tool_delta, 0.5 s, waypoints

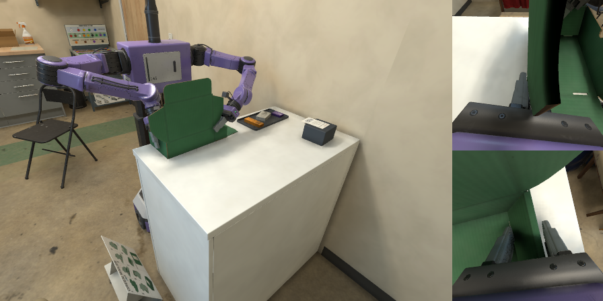R -243 499 854, 29 87 -39, -80 0 -60, 52. L -32 473 962, -59 56 -58, -60 18 78, 7. Base. Camera 1442, 2 52 85, 100 -4 0

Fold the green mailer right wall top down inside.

R497505510499500497460 L498500502500501500493 B500500500
